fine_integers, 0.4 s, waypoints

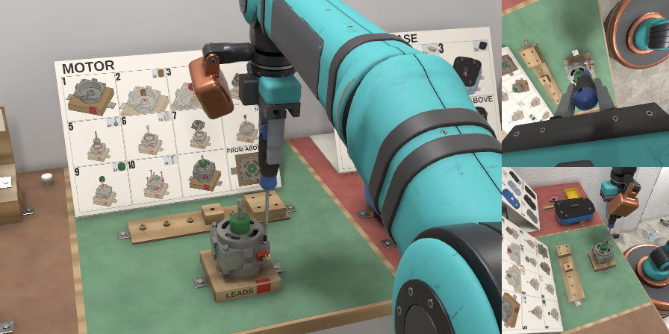R 480 -125 254, 0 0 -100, -97 26 0, 33. Camera -180 280 655, 76 -43 -49, -48 -88 2
47988,-12475,25429,19077,-24952,19,3298

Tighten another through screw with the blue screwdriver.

47758,-12188,25223,4240,-31044,-22,74
